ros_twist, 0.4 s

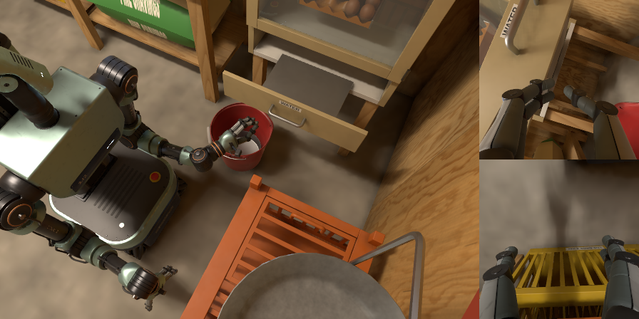R 432 -238 300, 0 0 -100, 0 100 0, 126, tips 0 -75 146, 12 74 147, -12 74 147. L 461 415 496, 44 89 8, 27 -5 -96, 13, tips 0 16 145, 12 -14 146, -12 -14 147. Camera 737 -161 1587, -21 36 -91, 88 48 -2

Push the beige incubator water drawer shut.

right_twist: {linear: {x: 0.000, y: 0.000, z: 0.000}, angular: {x: 0.00, y: 0.00, z: 0.00}}
right_gripper: {position: 0.126}
right_thumb: {thumb_x: 0.000, thumb_y: 0.000, thumb_z: 0.000}
right_index: {index_x: 0.000, index_y: 0.000, index_z: 0.000}
right_middle: {middle_x: 0.000, middle_y: 0.000, middle_z: 0.000}
left_twist: {linear: {x: 0.015, y: 0.032, z: 0.131}, angular: {x: 0.49, y: -0.24, z: 0.07}}
left_gripper: {position: 0.014}
left_thumb: {thumb_x: 0.000, thumb_y: 0.000, thumb_z: 0.000}
left_index: {index_x: 0.000, index_y: 0.000, index_z: 0.000}
left_middle: {middle_x: 0.000, middle_y: 0.000, middle_z: 0.000}
